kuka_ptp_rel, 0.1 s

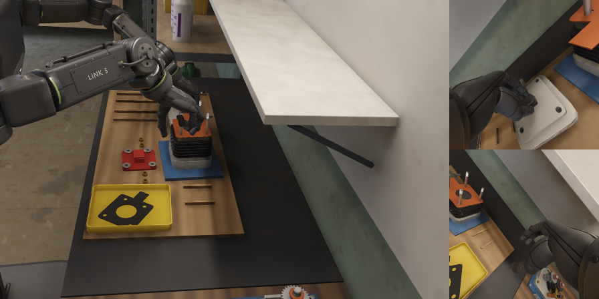R joints 130 73 -121 120 81 -61 38, 491 -282 284, 0 0 -100, 98 20 0, 47, tips 13 10 104, 20 68 106, 6 69 105, -8 34 55, -18 33 50. L joints 83 45 -103 97 47 -54 68, 593 185 83, 0 0 -100, -100 4 0, 14, tips 12 -23 104, 18 -50 106, 5 -50 105, -9 -35 47, -18 -35 43. Torso joints 778. Base. Camera 370 -1063 751, 24 81 -54, 97 -22 10

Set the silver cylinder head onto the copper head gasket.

R: GRIP(47.0)
L: PTP_REL {A1 0.60, A2 0.16, A3 0.23, A4 0.54, A5 0.59, A6 -0.63, A7 -0.25}
L: GRIP(0.5)
